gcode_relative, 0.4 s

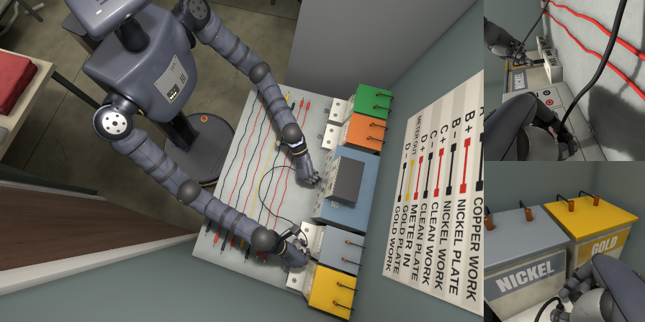R 778 -262 82, 32 47 -82, 82 -57 0, 7, tips 15 31 125, 15 62 125, 6 44 74, -10 40 66, -21 39 59. L 715 -3 51, 80 15 -58, -18 98 1, 0, tips 18 -40 124, 17 -53 125, 7 -43 71, -10 -40 63, -21 -39 57. Base. Camera 573 -275 975, -17 20 -97, 88 48 -5

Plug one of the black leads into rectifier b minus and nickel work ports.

T2 G91 G1 X-0.3 Y1.1 Z-3.0 A0.1 B0.3 C0.0 S0.0
T2 M100 (thumb) 2.8 -22.6 -9.8
T2 M100 (index) 4.2 18.7 -9.7
T2 M100 (middle) 0.0 0.3 -3.5
T2 M100 (ring) 0.1 -0.3 -3.5
T2 M100 (little) -0.1 -0.7 -3.4
